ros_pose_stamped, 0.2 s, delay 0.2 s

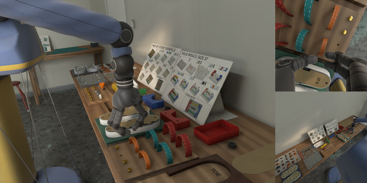R 659 -597 50, 0 0 -100, -86 -52 0, 18, tips 0 -21 159, 15 20 160, -15 19 160. Base. Camera 672 -1404 474, 3 95 -32, 99 -7 -9
pose: {position: {x: 0.6591, y: -0.5970, z: 0.0504}, orientation: {x: 0.871, y: -0.491, z: -0.001, w: 0.001}}
gripper: {position: 0.0184}
thumb: {thumb_x: 0.0000, thumb_y: -0.0214, thumb_z: 0.1591}
index: {index_x: 0.0152, index_y: 0.0196, index_z: 0.1599}
middle: {middle_x: -0.0152, middle_y: 0.0194, middle_z: 0.1598}
base: {forward: 0.0000, left: 0.0000, turn_left: 0.000}

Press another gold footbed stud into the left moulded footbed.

pose: {position: {x: 0.6380, y: -0.6875, z: 0.0476}, orientation: {x: 0.932, y: -0.363, z: -0.002, w: 0.004}}
gripper: {position: 0.0185}
thumb: {thumb_x: 0.0000, thumb_y: -0.0211, thumb_z: 0.1589}
index: {index_x: 0.0152, index_y: 0.0197, index_z: 0.1596}
middle: {middle_x: -0.0152, middle_y: 0.0201, middle_z: 0.1596}
